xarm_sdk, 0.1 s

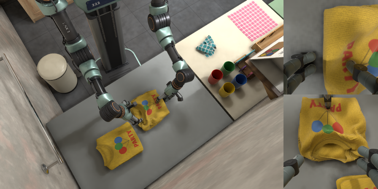R 537 -104 107, 0 47 -88, 100 6 3, 90, tips 0 -54 146, 12 53 146, -12 53 147. L 525 80 33, 4 -48 -88, 6 -88 48, 50, tips 0 34 145, 12 -33 146, -12 -33 147. Base. Camera 802 -203 1197, -29 16 -94, 45 89 1
right.set_servo_cartesian([537.1, -104.4, 106.9, 178.1, -27.9, 94.3])
right.set_gripper_position(606)
right.move_thumb(0.0, -54.3, 145.9)
right.move_index(11.5, 52.8, 146.5)
right.move_middle(-11.5, 52.6, 146.9)
left.set_servo_cartesian([525.0, 80.3, 32.8, 151.3, -0.2, 4.2])
left.set_gripper_position(339)
left.move_thumb(0.0, 34.3, 145.4)
left.move_index(11.5, -33.2, 146.4)
left.move_middle(-11.5, -32.8, 146.8)
base.move(0.0, 0.0, 0.0)

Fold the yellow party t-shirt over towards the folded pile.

right.set_servo_cartesian([536.9, -104.7, 106.7, 178.2, -27.8, 94.3])
right.set_gripper_position(609)
right.move_thumb(0.0, -54.6, 145.9)
right.move_index(11.5, 52.8, 147.0)
right.move_middle(-11.5, 53.0, 146.8)
left.set_servo_cartesian([526.0, 78.3, 31.7, 151.3, -0.2, 4.2])
left.set_gripper_position(308)
left.move_thumb(0.0, 30.3, 145.4)
left.move_index(11.5, -30.2, 146.4)
left.move_middle(-11.5, -29.8, 146.8)
